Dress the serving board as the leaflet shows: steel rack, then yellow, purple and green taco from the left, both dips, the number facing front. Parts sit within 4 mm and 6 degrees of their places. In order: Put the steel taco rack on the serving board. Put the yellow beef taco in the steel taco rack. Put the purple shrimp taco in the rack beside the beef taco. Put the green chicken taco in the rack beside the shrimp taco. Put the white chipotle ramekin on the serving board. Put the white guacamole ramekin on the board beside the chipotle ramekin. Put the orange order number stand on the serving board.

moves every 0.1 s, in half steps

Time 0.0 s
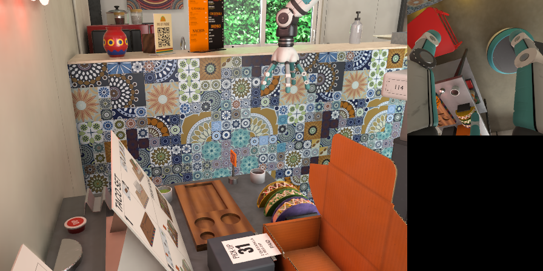C519 R578562585500600500554500416158t500410647i585472647m553573647r447573647l415472647e643438537

R501498498
B504500498
B513501491
R499500497 B525501483
B536501476
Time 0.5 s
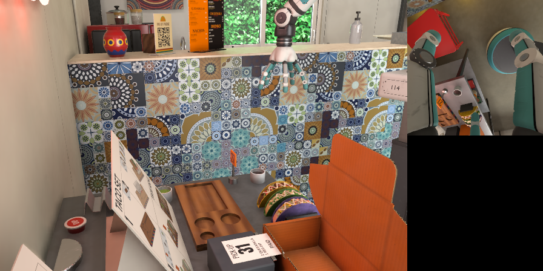C519 R575562585500600500551500414158t500410647i585472647m553573647r447573647l415472647e639438536

B543502471
B546502469
B545501469
B540501472
B532501478
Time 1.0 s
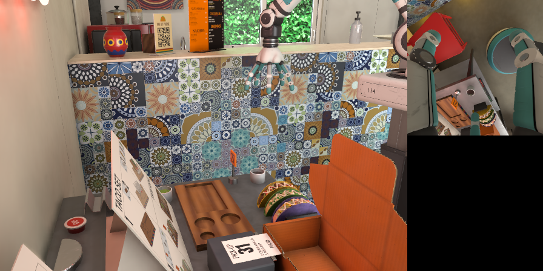C519 R562563584500600500542500409158t500410647i585472647m553573647r447573647l415472647e622438528

B520501486
B509501494
B508502494
B518504487
B531506479
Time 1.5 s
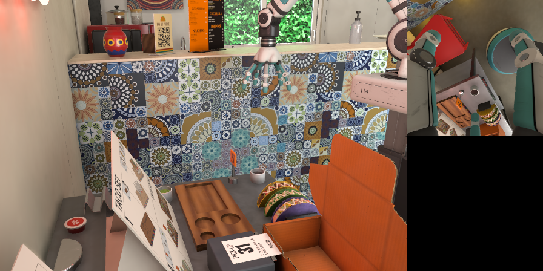C519 R560562585500600500538500407158t500410647i585472647m553573647r447573647l415472647e615438526

B540508474
B545509470
B546509469
B543508471
B535507475
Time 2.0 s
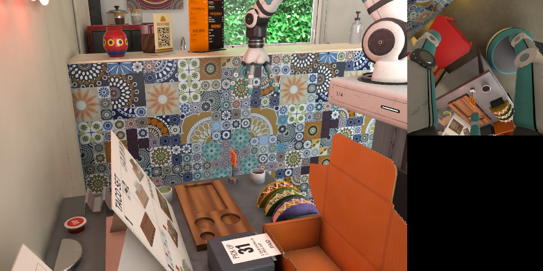C519 R548563581500600500527500404158t500410647i585472647m553573647r447573647l415472647e598438518

B525505482
B512503491
hold
hold
hold
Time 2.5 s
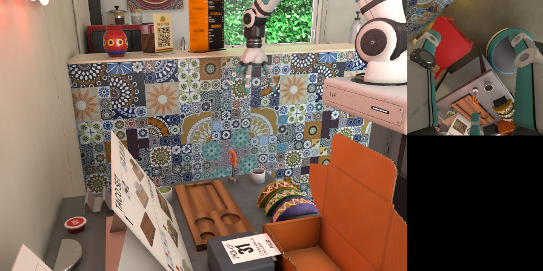C519 R547562582500600500525500403158t500410647i585472647m553573647r447573647l415472647e594438516

hold
hold
hold
hold
R477508481500530500500t500501500i499500500l501500500
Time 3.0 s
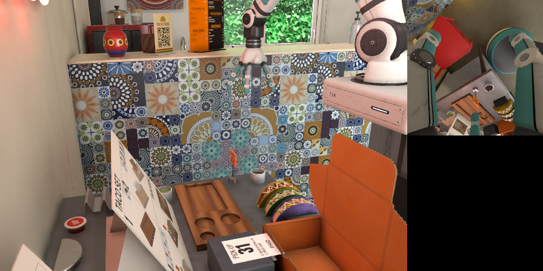C519 R546563581500600500523500403158t500410647i585472647m553573647r447573647l415472647e594438516

R449518464502560501500t500504500i496501500m498497500r502497500l504501500
R434522454503576499500t500505500i495502500m497496500r503496500l504502500
R432522453500580500500t500504500i496502500m497496500r503496500l504502500
R434522452500582500500t500502501i496501501m498497501r502497501l504501501
R435524453502582501500t500515503i478507504m487481504r513481504l522507504
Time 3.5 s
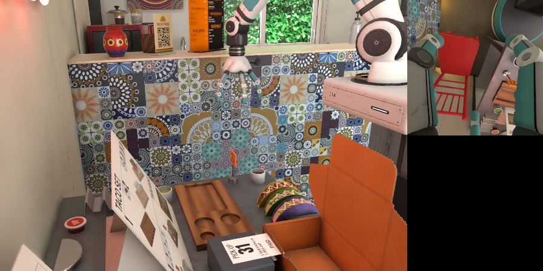C519 R528569569501600501453501412150t500416648i578475648m549567648r451567648l422475648e585441515

R432522453502582501500t500501500i499500500m499499500r501499500l501500500
R434522452500582500500t500506501i489504501m493491501r507491501l511504501
R434524452500582500500t500493498i510497497m506508497r494508497l490497497
R432524453500582500500
R434524454500582500500t500495498
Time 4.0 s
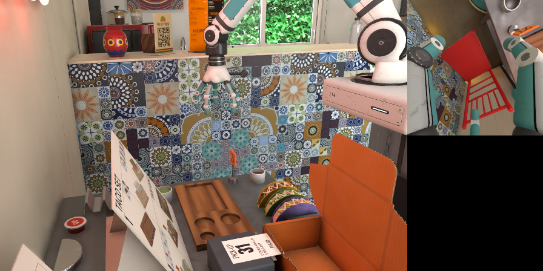C519 R510576556503600501405503469146t500417647i576475647m548565647r453565647l423475647e573446513

R435522453500582500500
R435522453500582500500
R434522454500582500500
R434524454500580500500m500501500r500501500
R435524453500580500500
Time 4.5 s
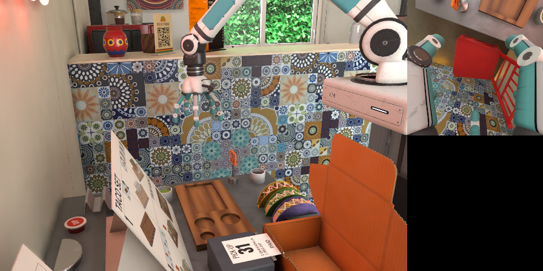C519 R491583544504600499410504543150t500417646i578475647m549567647r451567647l421475647e561455510

R435522453500582500500
R434522454497582501500
R434522454497582501500
R435522453499582502500
R435522453499582502500
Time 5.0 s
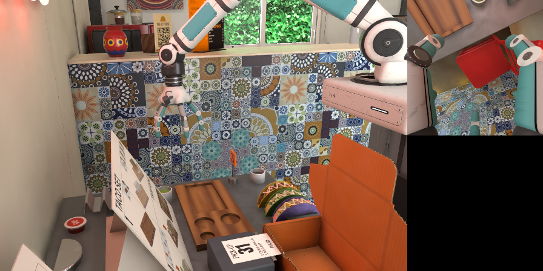C519 R473589531502600495465505593150t500417646i578475647m549567647r451567647l421475647e550465507

R437522454499582502500
R434522454499580502500
R434522454499580502500
R435524453499582502500
R437524449499582502500
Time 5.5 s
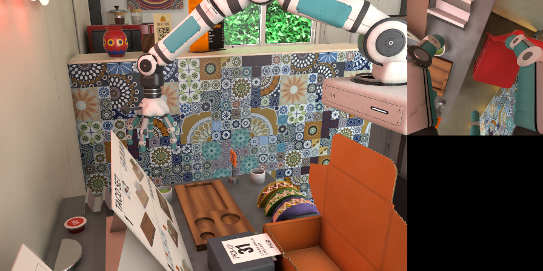C519 R455596519498600495539506592150t500417646i578475647m549567647r451567647l421475647e541478502

R440526449498582503500
R444526446498582503500
R450528441499582502500
R455530436501578503500
R459536430501568503500
